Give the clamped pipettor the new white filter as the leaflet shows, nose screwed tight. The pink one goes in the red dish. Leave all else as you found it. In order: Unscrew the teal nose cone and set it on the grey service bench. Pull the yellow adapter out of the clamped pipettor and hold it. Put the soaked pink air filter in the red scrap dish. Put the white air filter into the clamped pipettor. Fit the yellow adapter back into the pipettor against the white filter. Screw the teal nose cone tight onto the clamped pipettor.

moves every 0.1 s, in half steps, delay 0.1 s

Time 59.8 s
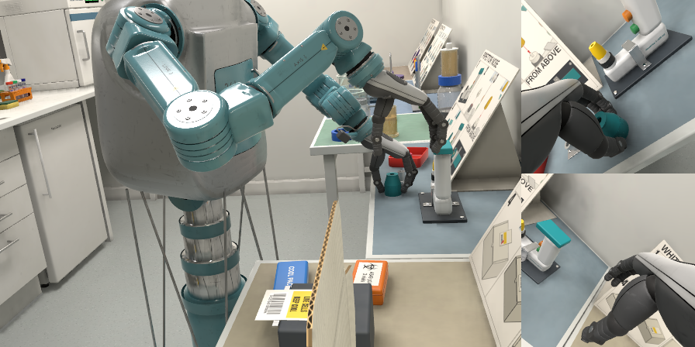C517 R554565482500600500599500484080t515499625i524594626m507594626e472541449 L564608555500600500401500513034t515479624i524431626m507430625e539565632

L502490501500498500500i500501500m500499500
L500472500500492500500t500491499i499505500m500501500
L500446500500484500500t501483497i499509499m500505498
L501420498500474500500t501479495i499511497m499509497
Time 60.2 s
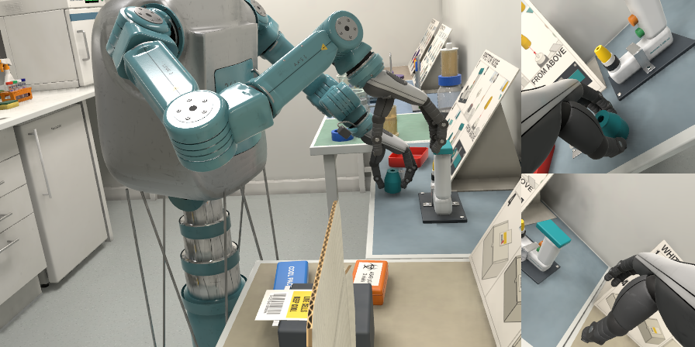C517 R554565482500600500599500484080t515499625i524594626m507594626e472541449 L564604555500600500400500509033t515479624i524431626m507430625e539565631

L508414493500472500500t502481496
L513428485500474500500i498511497m499510497e544458452
L519444479500476500500m500509497e581404459
L530452476502474501500t502481495e585384457
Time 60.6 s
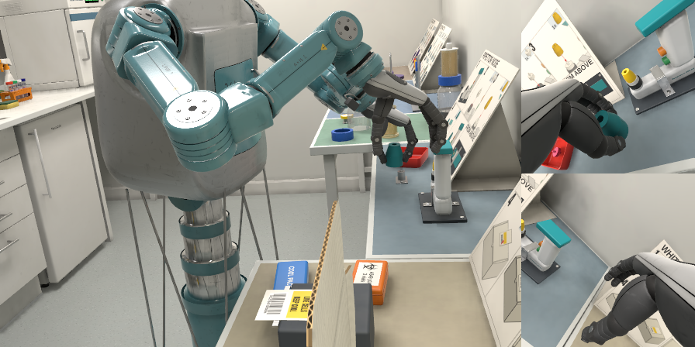C517 R554565482500600500599500484080t515499625i524594626m507594626e472541449 L566588553500600499400500490031t515478624i524432625m506432625e544561622

L550460462502468501500e555408440
L565470443500466500500e527436421
L572480435500466500500e514440416
L565490443500468500500e508440422
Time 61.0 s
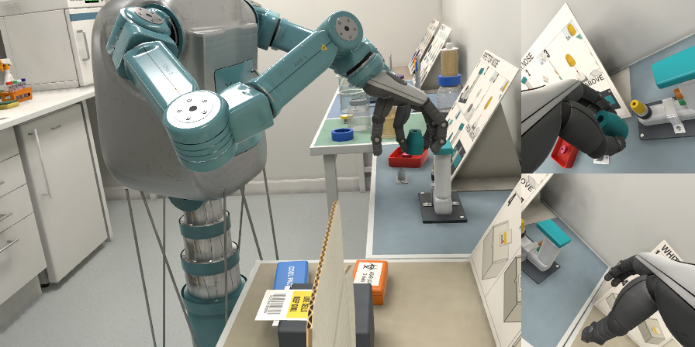C517 R554565482500600500599500484080t515499625i524594626m507594626e472541449 L577581544500600500405500468031t515478624i524432625m506432625e556542610

R500500500 L544506460500474500500e501456443
L521518480498482499500e497478466
L508516493
L503506499498498499500
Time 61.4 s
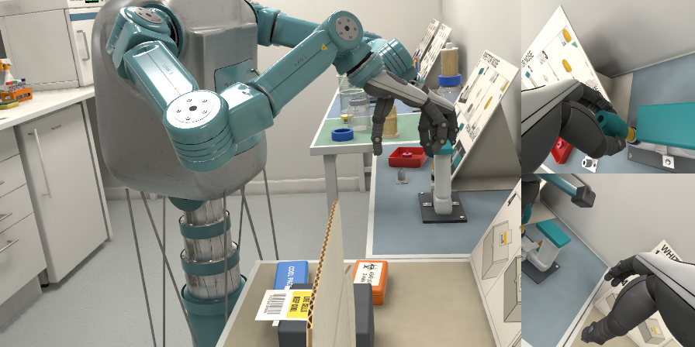C517 R554565482500600500599500484080t515499625i524594626m507594626e472541449 L585582536500600500412500453031t515478624i524432625m506432625e557533597

hold
hold
L499514502492500493500
L498528503485500489500
L498538503487500490500
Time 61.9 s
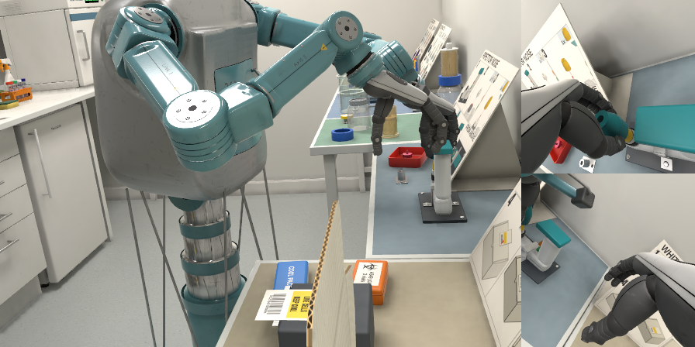C517 R554565482500600500599500484080t515499625i524594626m507594626e472541449 L585583536502600498412501452031t515478624i524432625m506432625e557533598

L501538503492500493500
L500534500497500498500
L500526500
L500518500
